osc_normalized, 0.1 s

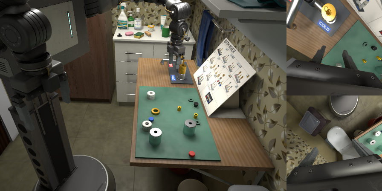R 350 -260 1210, 0 0 -100, 0 100 0, 110. L 437 517 1027, 0 1 -100, 79 -62 0, 56. Base. Camera 740 -531 1561, -34 74 -58, 90 44 4

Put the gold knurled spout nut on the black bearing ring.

[0.000, 0.000, 0.000, 0.000, 0.000, 0.000, -1.00, 0.018, -0.137, -0.049, 0.002, 0.010, 0.093, -0.01, 0.000, 0.000, 0.000]
